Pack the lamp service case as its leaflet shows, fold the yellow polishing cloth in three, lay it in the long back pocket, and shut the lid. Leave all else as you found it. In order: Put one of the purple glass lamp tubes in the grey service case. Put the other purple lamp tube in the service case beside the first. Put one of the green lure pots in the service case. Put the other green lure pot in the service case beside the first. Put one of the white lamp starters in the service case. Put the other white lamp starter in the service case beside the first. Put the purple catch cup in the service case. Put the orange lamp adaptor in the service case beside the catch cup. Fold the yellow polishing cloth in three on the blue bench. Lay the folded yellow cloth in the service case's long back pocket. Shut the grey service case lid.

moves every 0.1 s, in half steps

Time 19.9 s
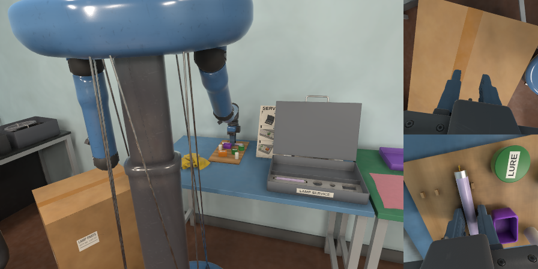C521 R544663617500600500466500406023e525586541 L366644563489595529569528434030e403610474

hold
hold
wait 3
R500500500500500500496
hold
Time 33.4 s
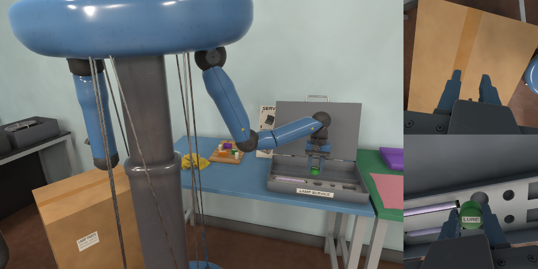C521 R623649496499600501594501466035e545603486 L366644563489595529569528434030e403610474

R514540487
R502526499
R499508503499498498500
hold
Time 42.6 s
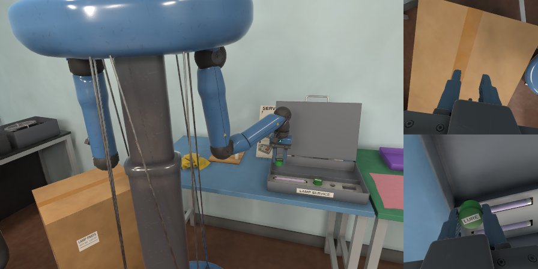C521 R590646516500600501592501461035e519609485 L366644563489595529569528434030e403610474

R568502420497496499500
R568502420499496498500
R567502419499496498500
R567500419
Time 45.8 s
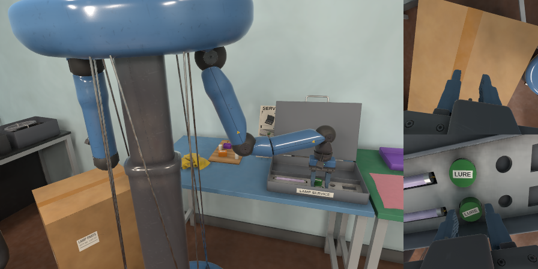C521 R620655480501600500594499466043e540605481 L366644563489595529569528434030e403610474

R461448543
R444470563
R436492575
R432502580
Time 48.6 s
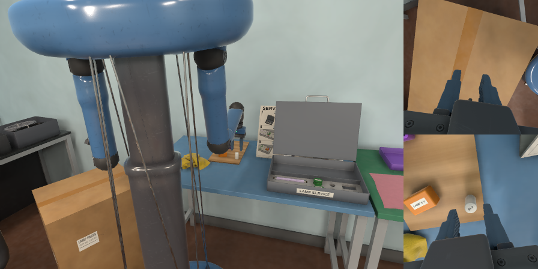C521 R544652569500600500594500466039e516608496 L366644563489595529569528434030e403610474

R500544500
R500538500
R500522500
hold
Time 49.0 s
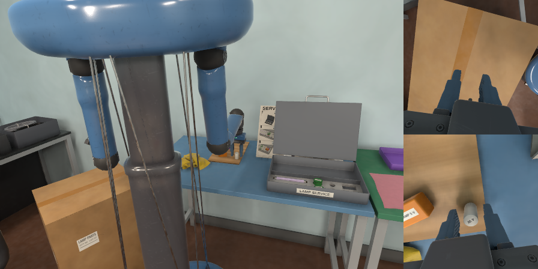C521 R544660569500600500594500466039e516608495 L366644563489595529569528434030e403610474

hold
R500498500500500500478
hold
hold
hold
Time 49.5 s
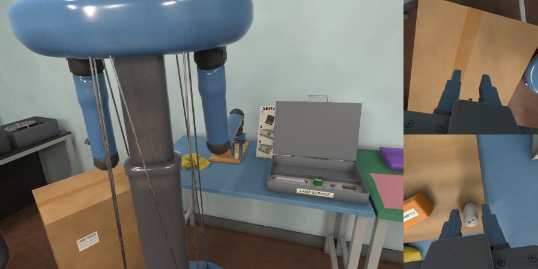C521 R544660569500600500594500466026e516608495 L366644563489595529569528434030e403610474

hold
hold
R500500500500500500495
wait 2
R500470500
R503442496
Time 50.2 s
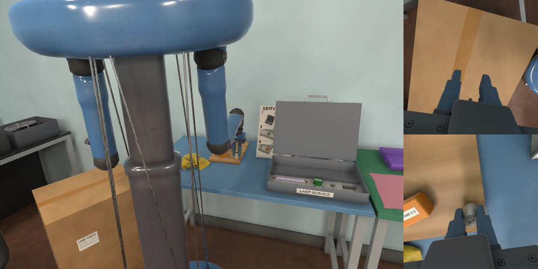C521 R544657569500600500594500466020e516608495 L366644563489595529569528434030e403610474

R517432481
R536438460
R556462442
R570488429
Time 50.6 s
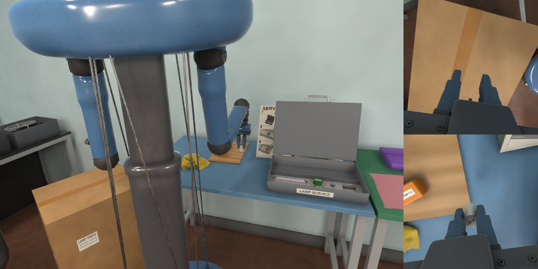C521 R552645561500600500594501466020e516609493 L366644563489595529569528434030e403610474

R577500425
R578502427
R579502429
R582502430
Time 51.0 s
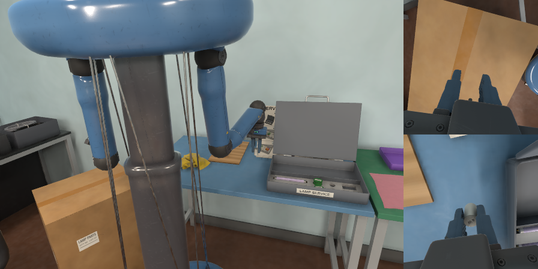C521 R569645545499600501594501466020e517609489 L366644563489595529569528434030e403610474

R585502432
R586502434
R586502434
R585502432
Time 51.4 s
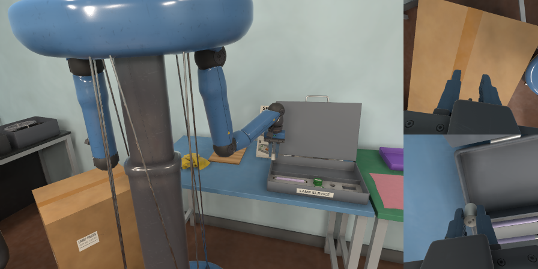C521 R587645530499600500594501466020e523608489 L366644563489595529569528434030e403610474

R585502432
R584502435
R586500434
R586500434
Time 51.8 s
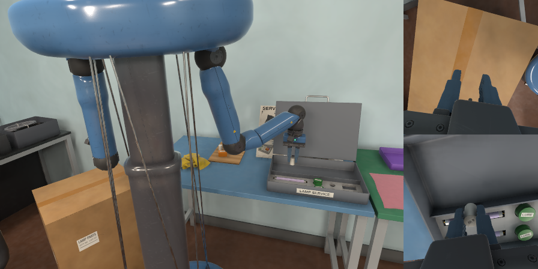C521 R606645515499600500594501466020e533606489 L366644563489595529569528434030e403610474

R585502432
R585502432
R586500434
R584502435
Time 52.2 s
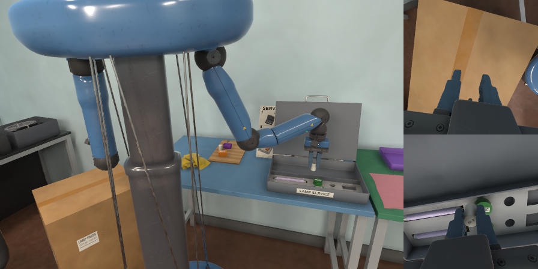C521 R625646500499600500594501466020e548601487 L366644563489595529569528434030e403610474

R579508438
R571518444
R543532466
R515540490
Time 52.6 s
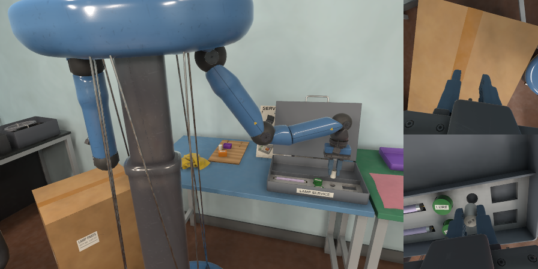C521 R639650489499600500594501466020e560595484 L366644563489595529569528434030e403610474

R500528500
hold
R500500500
hold
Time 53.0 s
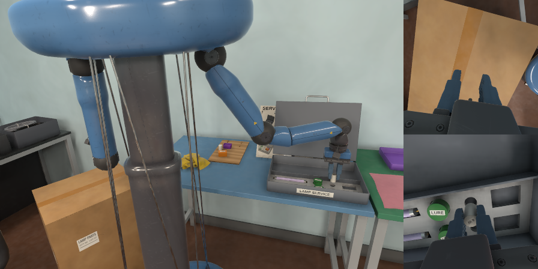C521 R639653489500600500594500466020e560595484 L366644563489595529569528434030e403610474

R500502500
R501516502
R499530503
R498530501
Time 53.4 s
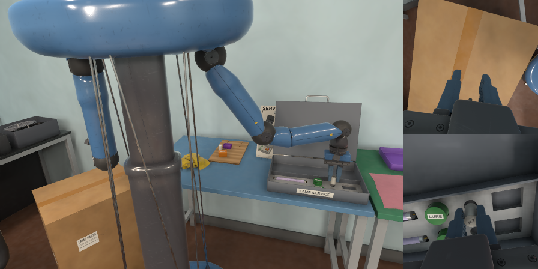C521 R639657489500600500594500466020e560595484 L366644563489595529569528434030e403610474

R498526501
R500514500
hold
hold
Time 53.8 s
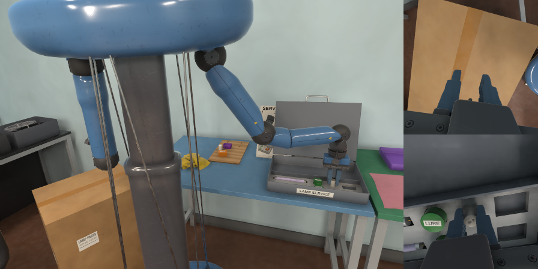C521 R639660489500600500594500466020e560595484 L366644563489595529569528434030e403610474

hold
R500500500500500500510
R500500500500500500508
hold
hold
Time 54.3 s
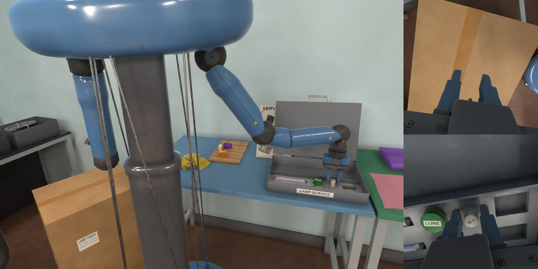C521 R639660489500600500594500466028e560595484 L366644563489595529569528434030e403610474

hold
hold
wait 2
R500470500
R495440503500500500511
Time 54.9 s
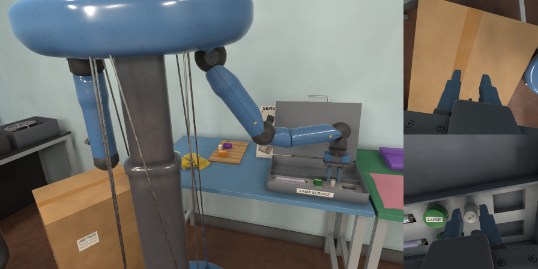C521 R639656489500600500594500466028e560595484 L366644563489595529569528434030e403610474

R471442523
R442458546
R424476559
R414492566
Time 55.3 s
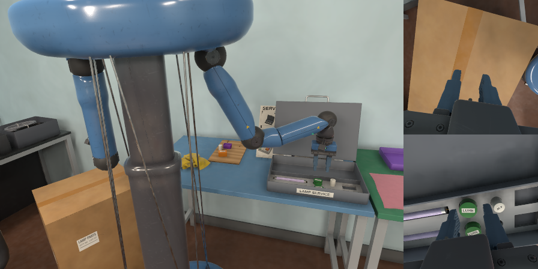C521 R626648499500600500594500466039e550600487 L366644563489595529569528434030e403610474

R413502569
R413504569
R413502569
R413500569
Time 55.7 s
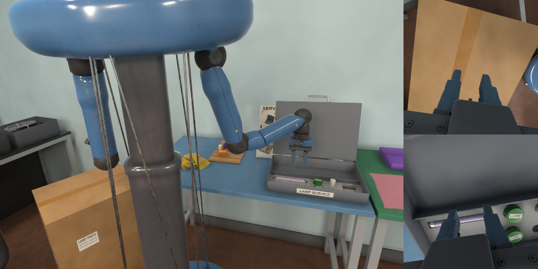C521 R607648514500600500594500466039e535606489 L366644563489595529569528434030e403610474

R413500569
R413502569
R415502568
R415502568
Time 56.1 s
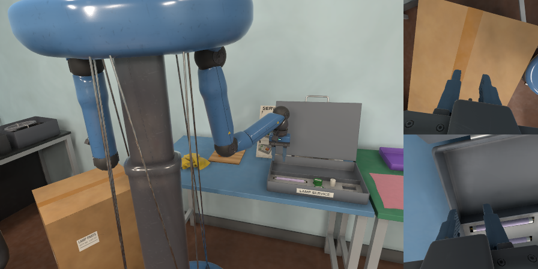C521 R588648529500600500594499466039e523608489 L366644563489595529569528434030e403610474

R413500569
R413500569
R416502569
R418502573
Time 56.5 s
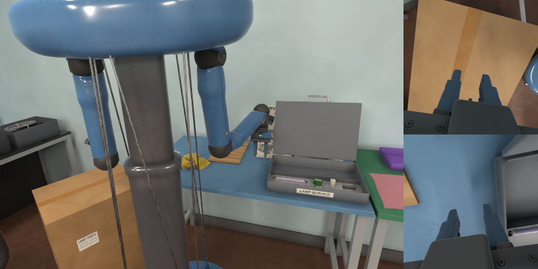C521 R569648545500600500594499466039e517609488 L366644563489595529569528434030e403610474

R421502576
R425502579
R427502584
R431502587
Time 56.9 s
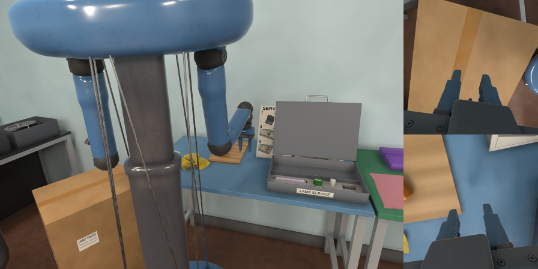C521 R552649562500600499594500466039e517609492 L366644563489595529569528434030e403610474

R432502588
R432502588
R432502588
R433502588
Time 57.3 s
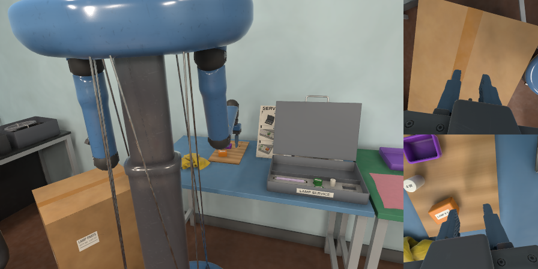C521 R537649582500600499594500466039e517606504 L366644563489595529569528434030e403610474

R433502586
R437502581
R450500566
R464498546
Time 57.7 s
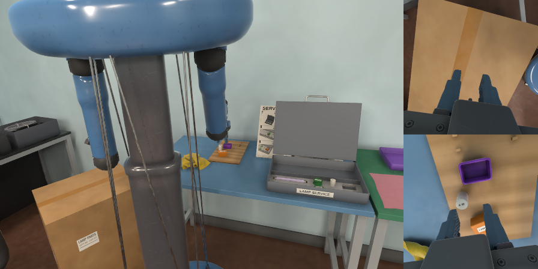C521 R525650598500600499594500466039e515602518 L366644563489595529569528434030e403610474

R481498525
hold
hold
hold
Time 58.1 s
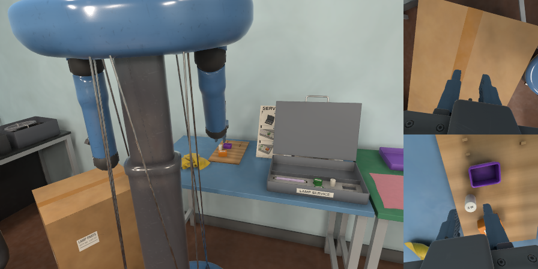C521 R523650599500600500594500466039e515601521 L366644563489595529569528434030e403610474

R499522498
R499542498
R500544500
R502538499
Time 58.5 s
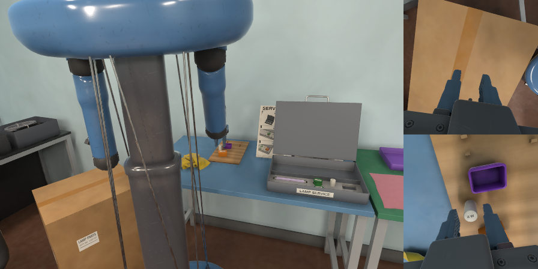C521 R523658599500600500594500466039e515601520 L366644563489595529569528434030e403610474

R502522499
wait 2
R500498500500500500478
hold
R500500500
hold
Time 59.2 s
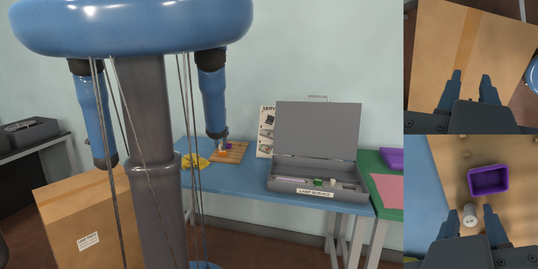C521 R524660599500600500594500466039e515601520 L366644563489595529569528434030e403610474

hold
hold
hold
hold
R500468500500500500496
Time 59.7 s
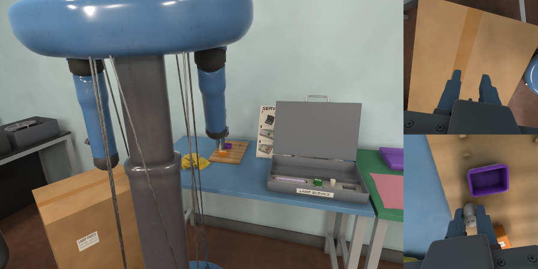C521 R524660599500600500594500466020e515601520 L366644563489595529569528434030e403610474

R503438496
R517430476
R536440451
R554466432
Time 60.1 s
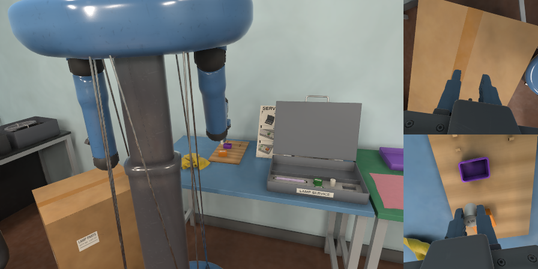C521 R527646594500600500594500466020e516603516 L366645563489595529569528434030e403610474

R565490418
R568500412
R569500413
R569502413499500498500
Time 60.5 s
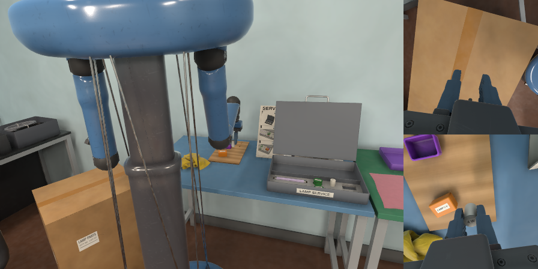C521 R542644576499600500594501466020e518607502 L366644563489595529569528434030e403610474

R569502413
R569500413
R571500412
R571502412
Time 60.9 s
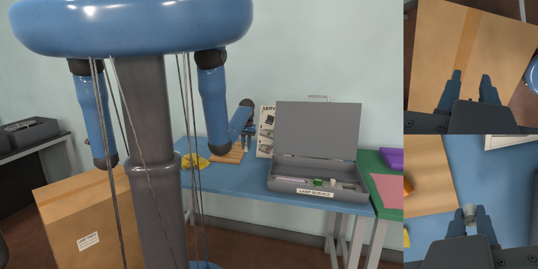C521 R558644556500600501594501466020e517609491 L366644563489595529569528434030e403610474

R572502414
R575502417
R576502419
R576502419
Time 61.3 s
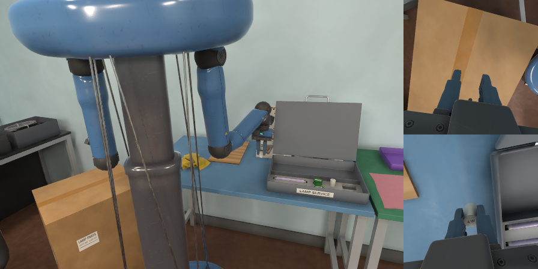C521 R574645538499600501594501466020e517609487 L366644563489595529569528434030e403610474

R579502420
R579500420
R579500420
R579502420
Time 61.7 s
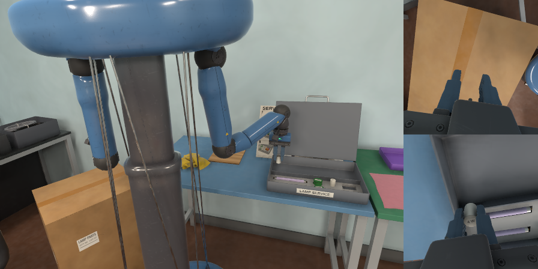C521 R591645520500600501594501466020e522609487 L366644563489595529569528434030e403610474

R576502419
R578500418
R579500420
R579502420
